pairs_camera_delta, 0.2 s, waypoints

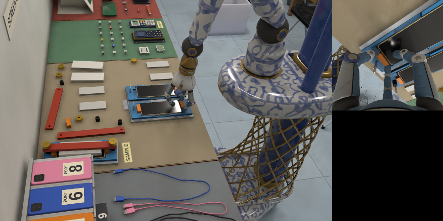R 50 -28 1337, -16 75 64, -64 -57 51, 38, tips 0 -30 146, 19 11 144, -25 15 147. Base. Camera 892, 7 -75 -66

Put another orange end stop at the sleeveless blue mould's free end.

position x=+0 y=+0 z=+0 grip=-15 thumb thumb_x=+0 thumb_y=+2 thumb_z=-1 index index_x=+1 index_y=+0 index_z=+0 middle middle_x=+2 middle_y=-3 middle_z=-1 | base forward=+0 left=+0 turn_left=+0.0
